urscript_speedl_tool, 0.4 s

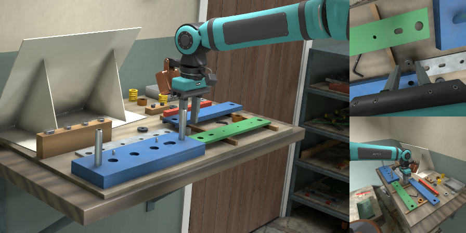R 68 439 1415, 0 100 0, -68 0 -73, 36. Base. Camera 493, 2 29 96, 100 -7 0

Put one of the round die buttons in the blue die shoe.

speedl(in_tool([0.000, 0.004, 0.045, -0.02, 0.01, 0.00]), a=5)
rq_move(171)
set_base([0.000, 0.000, 0.000])
